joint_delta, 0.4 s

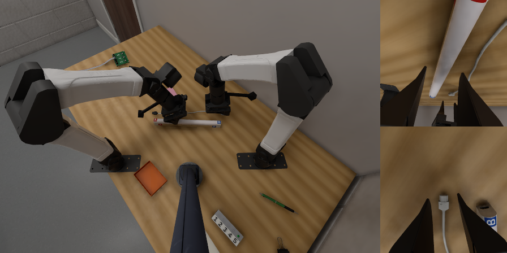R joints 41 11 113 62 97 -46, 283 -179 42, -1 -17 -98, -100 4 0, 36. L joints 47 -4 125 38 69 -41, 237 57 56, -4 -49 -87, 100 -5 -2, 45. Camera -97 -1 625, 46 -1 -89, -2 -100 0

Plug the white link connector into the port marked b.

R500554458500483584494
